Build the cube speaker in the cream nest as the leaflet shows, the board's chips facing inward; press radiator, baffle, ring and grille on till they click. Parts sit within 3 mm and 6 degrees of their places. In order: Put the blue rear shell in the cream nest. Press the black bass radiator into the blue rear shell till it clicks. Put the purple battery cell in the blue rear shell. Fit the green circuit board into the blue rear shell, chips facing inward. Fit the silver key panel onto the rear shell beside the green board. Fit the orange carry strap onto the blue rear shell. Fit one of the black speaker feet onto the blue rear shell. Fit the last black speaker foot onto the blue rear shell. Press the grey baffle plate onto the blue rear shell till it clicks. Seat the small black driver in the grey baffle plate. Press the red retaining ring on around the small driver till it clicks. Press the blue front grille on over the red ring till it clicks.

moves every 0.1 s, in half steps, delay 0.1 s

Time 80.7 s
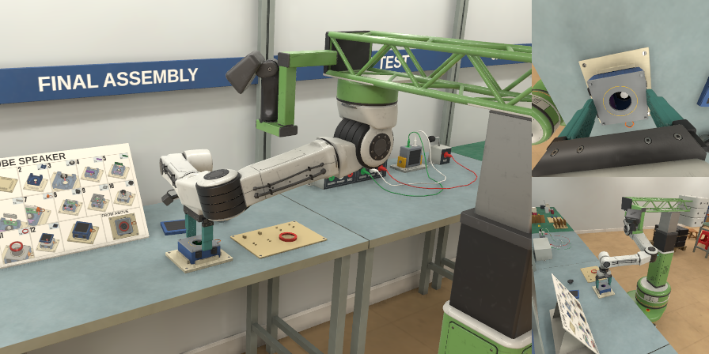C519 R454673614500600499445501583087e476606535

hold
R502496500
R502478501
R502458508500500500464
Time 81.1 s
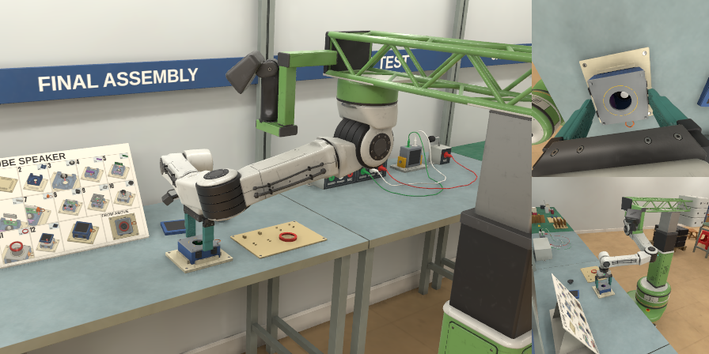C519 R454673614500600499445501583094e476606535

R505452536
R508458566
R513478594e464488579
R514496604e466496593
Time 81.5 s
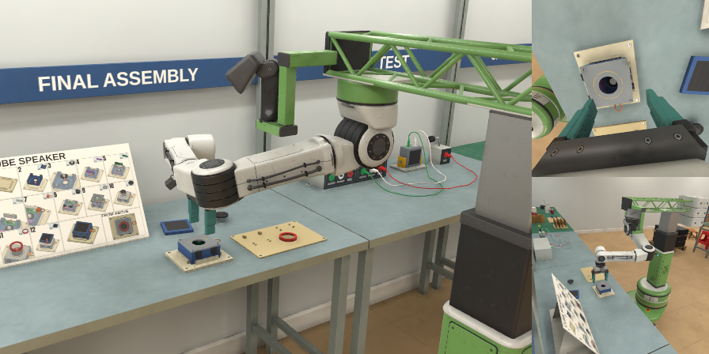C519 R456663623500600499445501583082e472602541

R515506610e472504600
R515506610e478506602
R515506610e485506603
R515508610e491504601
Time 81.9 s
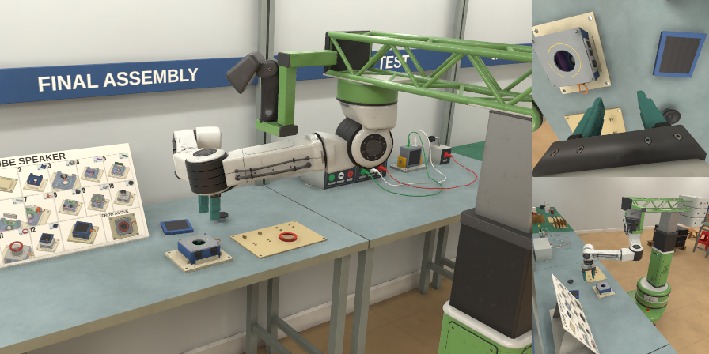C519 R459664646500600499445501583058e466602562

R515506610e497502602
R515506608e503502602
R516510603e509504603
R513516594e515506591
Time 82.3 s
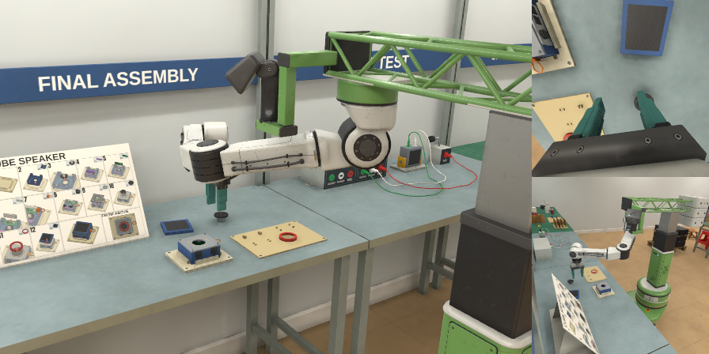C519 R463666669500600499445501583058e466603584

R509524570e515510568
R506534542e512514540
R503536520
R500532508
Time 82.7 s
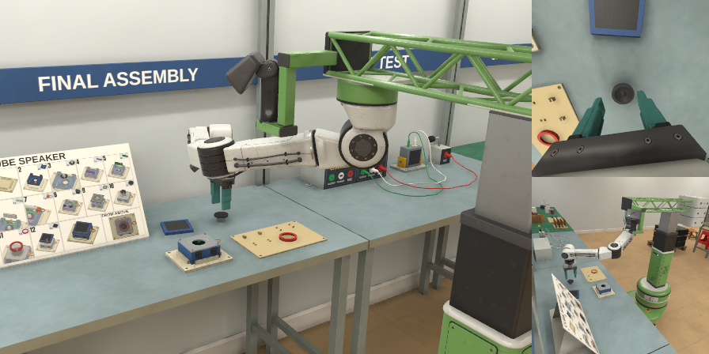C519 R465671681500600498445501583058e469605599

R500520502
R502510500
hold
hold
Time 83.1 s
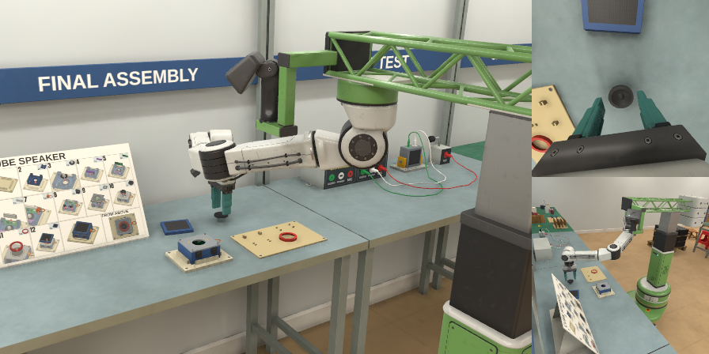C519 R465675682500600499445501583058e470607601

hold
R498506500502500501500
R498514500
R500518500
R500516500
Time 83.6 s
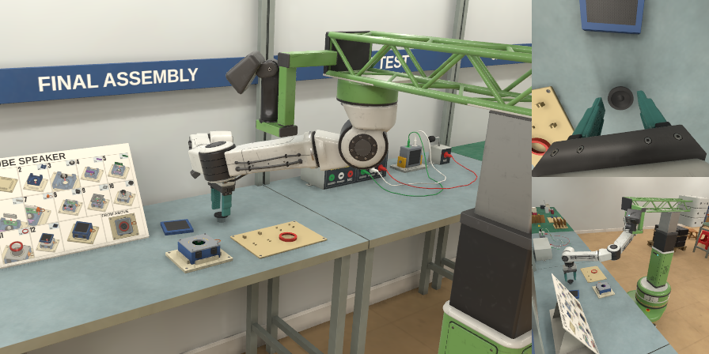C519 R465676682499600500445500583058e470608600

R500510500
R500504500
hold
R502500500500500500483
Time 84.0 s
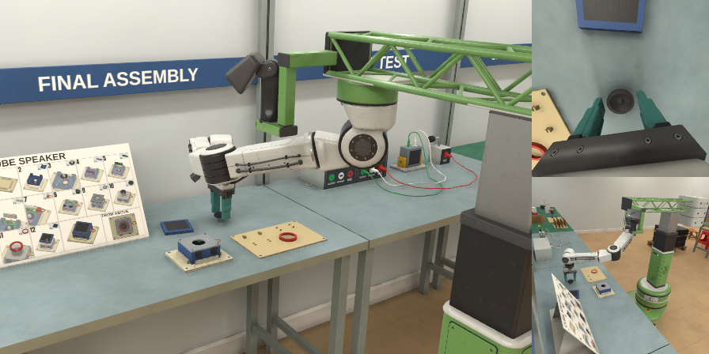C519 R465679682500600500445500583058e470609600

hold
R500500500
hold
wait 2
R500496500
